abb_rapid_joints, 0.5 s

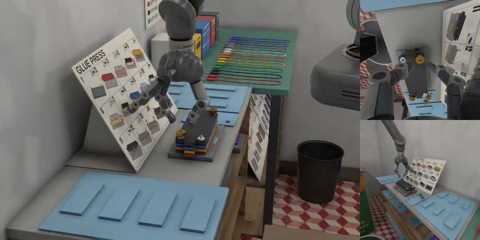R joints -50 32 -27 121 15 38 -12, 468 207 114, 1 0 -100, 99 14 1, 29, tips 0 -27 176, 30 125 157, 0 25 177, -30 125 157. Torso joints 853. Base. Camera -162 1225 616, 49 -78 -39, -85 -52 -1
MoveAbsJ [-50.4,31.6,-26.7,120.5,14.9,38.0,-11.7], vmax, fine, tool0;
g_MoveTo 28.7;
Set_thumb [0.0,-27.0,175.6];
Set_index [30.3,124.9,156.8];
Set_middle [0.0,24.9,177.4];
Set_ring [-30.3,124.5,157.1];
Set_torso [852.5];
Set_base [0.0,0.0,0.0];

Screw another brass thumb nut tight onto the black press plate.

MoveAbsJ [-35.9,30.8,-10.0,120.3,0.6,34.0,-59.8], vmax, fine, tool0;
g_MoveTo 28.4;
Set_thumb [0.0,-27.2,175.5];
Set_index [30.3,124.7,156.9];
Set_middle [0.0,25.0,177.4];
Set_ring [-30.3,124.9,157.4];
Set_base [-0.1,0.0,0.0];
